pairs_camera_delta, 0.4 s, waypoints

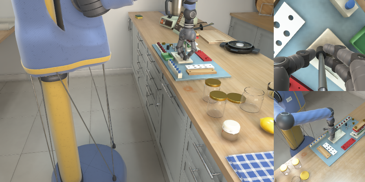R 318 -234 1529, 0 87 49, -76 -32 57, 13, tips 0 -19 177, 15 17 177, -15 18 178. Base. Camera 1518, 0 -87 -48

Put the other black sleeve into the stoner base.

position x=+0 y=-4 z=-2 grip=+8 thumb thumb_x=+0 thumb_y=-4 thumb_z=+0 index index_x=+0 index_y=+5 index_z=+0 middle middle_x=+0 middle_y=+4 middle_z=+0 | base forward=+0 left=+0 turn_left=+0.0
